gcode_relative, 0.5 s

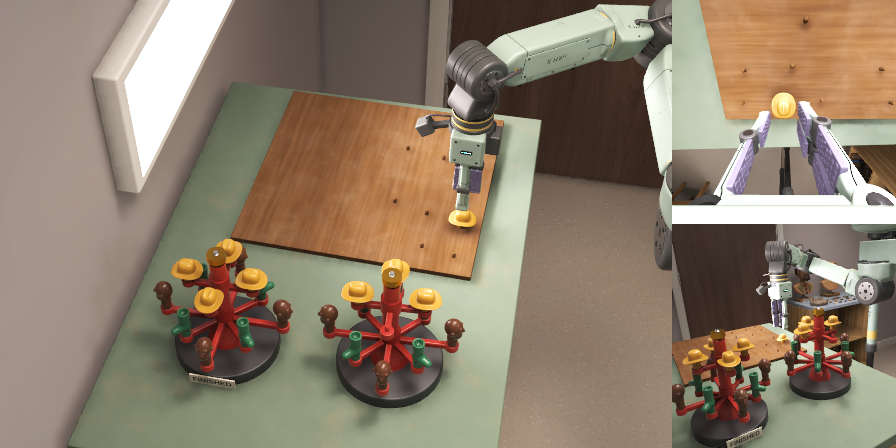R 588 -61 89, 1 0 -100, 12 -99 0, 35. Base. Camera 300 1208 1320, 26 -65 -71, -93 -36 -2

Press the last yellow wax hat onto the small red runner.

G91 G1 X-0.1 Y1.1 Z-38.3 A0.0 B0.1 C-1.0 S34.6
